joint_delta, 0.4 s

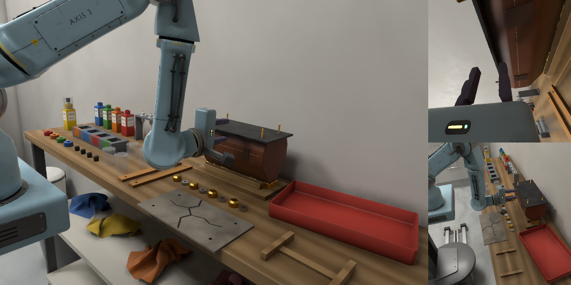R joints 34 51 3 135 4 -112 -58, 547 -176 146, 100 1 -4, -4 1 -100, 35. Torso joints 541. Base. Camera -27 -654 350, 72 63 -28, 67 -74 5

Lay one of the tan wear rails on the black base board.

R388438408539429747465499 B500500500
